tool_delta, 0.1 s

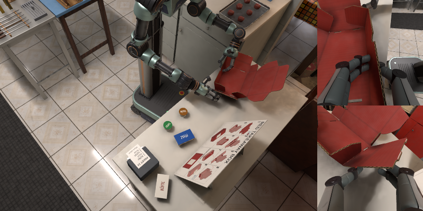R 353 1136 718, 85 52 -4, 19 -38 -91, 33, tips 0 -25 145, 12 25 147, -12 26 147. L 429 1161 924, -34 70 -63, -81 13 57, 0, tips 0 8 143, 12 -6 144, -12 -7 145. Base. Camera 2024, 1 87 49, 100 -1 0

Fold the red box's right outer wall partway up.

R492480468499499505501t500500500i500500500m500500500 L498502502499500500500t500474483i500522487m500521490 B500500500
